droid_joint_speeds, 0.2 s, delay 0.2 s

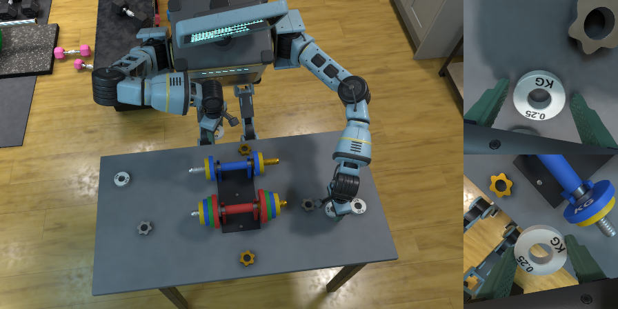R joints 153 23 -102 119 -63 78 29, 374 -55 996, 0 0 -100, 87 -50 0, 58. L joints 129 34 -122 61 -70 70 -65, 644 344 816, 0 1 -100, -100 -7 0, 76. Torso joints 361. Base. Camera 1122 -49 2151, -49 3 -87, 11 99 -2

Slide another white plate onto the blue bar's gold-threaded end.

[0.00, 0.00, 0.00, 0.00, 0.00, 0.00, 0.00, 0.56, 0.00, 0.00, 0.00, -0.02, 0.00, 0.00, -0.01, 0.68, 0.000, 0.000, 0.000, 0.00]
